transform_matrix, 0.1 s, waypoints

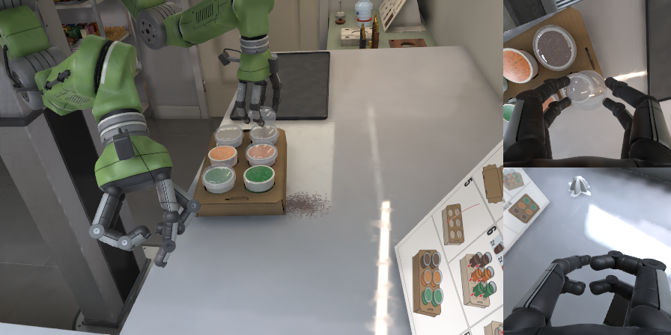R 411 -529 180, 35 -61 -71, -87 -50 0, 0, tips 0 0 147, 18 11 108, -18 11 108, -18 -11 108. L 449 -11 105, -1 1 -100, 32 95 1, 51, tips 19 33 146, 18 -33 147, -18 -33 146, -18 34 146. Base. Camera 618 -856 545, -20 80 -56, 98 17 -9
right matrix: 0.354 -0.866 0.353 0.411 -0.614 -0.500 -0.611 -0.529 0.706 -0.001 -0.709 0.180; gripper: 0.000; thumb: 0.000 0.000 0.147; index: 0.018 0.011 0.108; middle: -0.018 0.011 0.108; ring: -0.018 -0.011 0.108
left matrix: -0.946 0.325 -0.006 0.449 0.325 0.946 0.012 -0.011 0.009 0.010 -1.000 0.105; gripper: 0.051; thumb: 0.019 0.033 0.146; index: 0.018 -0.033 0.147; middle: -0.018 -0.033 0.146; ring: -0.018 0.034 0.146
base: 0.000 0.000 0.000

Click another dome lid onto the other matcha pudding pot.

right matrix: 0.354 -0.863 0.361 0.411 -0.612 -0.506 -0.608 -0.528 0.707 -0.006 -0.707 0.181; index: 0.018 0.011 0.109
left matrix: -0.887 0.462 0.002 0.452 0.462 0.887 -0.002 -0.036 -0.002 -0.001 -1.000 0.106; gripper: 0.036; thumb: 0.018 0.031 0.146; index: 0.018 -0.029 0.146; middle: -0.018 -0.030 0.146; ring: -0.018 0.030 0.146
base: 0.000 0.000 0.001
